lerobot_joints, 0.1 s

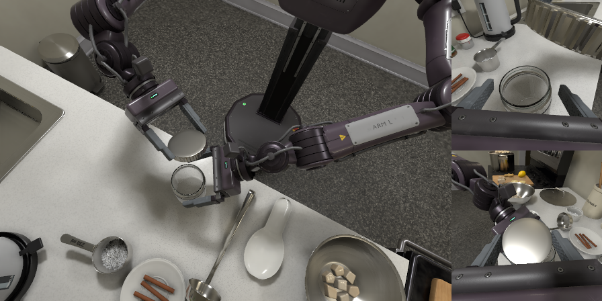R joints 59 41 -41 74 -64 21 -147, 646 -111 204, 28 88 -39, 96 -24 15, 82. L joints 77 23 -94 72 -14 1 -113, 694 -81 103, 53 -72 -44, -84 -50 -19, 110. Torso joints 777. Camera 799 29 652, -36 -12 -92, -47 88 7
{"right_j1.pos": 59.4, "right_j2.pos": 41.0, "right_j3.pos": -41.3, "right_j4.pos": 74.3, "right_j5.pos": -64.3, "right_j6.pos": 21.4, "right_j7.pos": -146.7, "right_grip.pos": 75, "left_j1.pos": 76.5, "left_j2.pos": 23.3, "left_j3.pos": -93.7, "left_j4.pos": 72.4, "left_j5.pos": -14.3, "left_j6.pos": 0.7, "left_j7.pos": -112.9, "left_grip.pos": 100, "t1.pos": 777.2}

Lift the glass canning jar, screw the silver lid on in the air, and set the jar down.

{"right_j1.pos": 59.4, "right_j2.pos": 41.0, "right_j3.pos": -41.3, "right_j4.pos": 74.3, "right_j5.pos": -64.3, "right_j6.pos": 21.4, "right_j7.pos": -146.7, "right_grip.pos": 65, "left_j1.pos": 75.7, "left_j2.pos": 23.4, "left_j3.pos": -93.4, "left_j4.pos": 72.8, "left_j5.pos": -13.4, "left_j6.pos": -0.8, "left_j7.pos": -112.3, "left_grip.pos": 100, "t1.pos": 777.2}
